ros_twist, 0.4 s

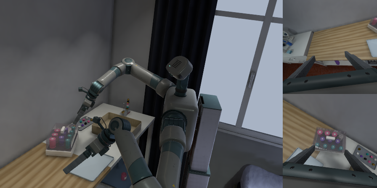R 697 -136 242, 47 7 -88, 17 -99 1, 128. L 469 491 370, 67 11 -73, -8 -97 -22, 128. Base. Camera 139 1345 1059, 9 -93 -36, -99 -14 10

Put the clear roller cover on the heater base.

right_twist: {linear: {x: 0.000, y: 0.000, z: 0.000}, angular: {x: 0.00, y: 0.00, z: 0.00}}
right_gripper: {position: 0.128}
left_twist: {linear: {x: 0.001, y: 0.000, z: -0.001}, angular: {x: 0.00, y: 0.00, z: 0.00}}
left_gripper: {position: 0.128}
cmd_vel: {linear: {x: 0.000, y: 0.000}, angular: {z: 0.000}}
